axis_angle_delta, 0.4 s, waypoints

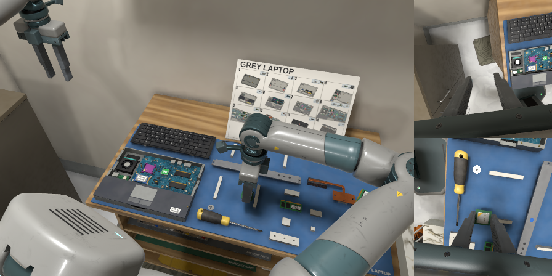R 488 -254 906, 0 -1 -100, 98 -19 0, 34. L 700 335 1154, 0 0 -100, -19 -98 0, 50. Base. Camera -56 -180 1696, 69 6 -72, 8 -100 0

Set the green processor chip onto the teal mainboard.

right position: 5.4 15.4 -1.3; rotation: 0.68 -0.73 0.04 0.5; gripper: 2.8
left position: 0.0 0.1 0.0; rotation: -0.99 0.10 0.04 0.1
base: 0.0 0.0 0.0
